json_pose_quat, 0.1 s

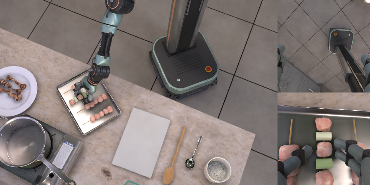R 254 -780 28, 4 -55 -83, -96 -24 11, 38, tips 0 -29 145, 12 25 146, -12 27 147. L 314 325 509, 0 0 -100, 0 -100 0, 126, tips 0 75 145, 12 -74 147, -12 -74 147. Camera 858 -697 1585, -31 12 -94, 36 93 0
{"right": {"position": [0.254, -0.780, 0.028], "rotation": [0.216, 0.764, -0.578, 0.191], "gripper": 0.038, "thumb": [0.000, -0.029, 0.145], "index": [0.012, 0.025, 0.146], "middle": [-0.012, 0.027, 0.147]}, "left": {"position": [0.314, 0.325, 0.509], "rotation": [0.000, -1.000, 0.000, 0.001], "gripper": 0.126, "thumb": [0.000, 0.075, 0.145], "index": [0.012, -0.074, 0.147], "middle": [-0.012, -0.074, 0.147]}}

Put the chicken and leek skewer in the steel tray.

{"right": {"position": [0.254, -0.781, 0.030], "gripper": 0.039, "index": [0.012, 0.027, 0.146], "middle": [-0.012, 0.028, 0.147]}, "left": {"rotation": [0.000, -1.000, 0.000, 0.000]}}
